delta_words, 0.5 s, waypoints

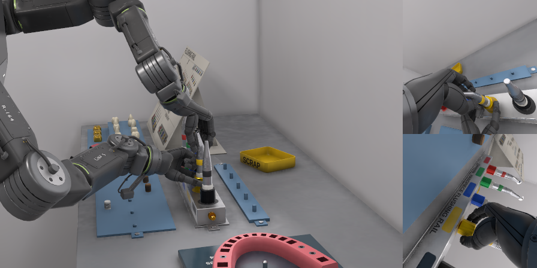R -13 458 1377, 89 41 -19, 21 0 98, 26, tips 12 21 105, 20 61 106, 6 59 105, -9 34 55, -18 32 50. L -16 381 1379, -1 100 1, -77 0 -64, 12, tips 12 -26 104, 20 -54 106, 2 -47 105, -11 -45 102, -23 -46 92. Base. Camera 514, -1 25 97, 100 3 0

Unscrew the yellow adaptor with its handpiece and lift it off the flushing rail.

R away 1 ccw 18 close 18t502520494i499486497m499486496r500500496l500501497 L near 1 tipnear 1 cw 66 open 19t501508501i499493500m501486500r500485500l500484500 B500500500
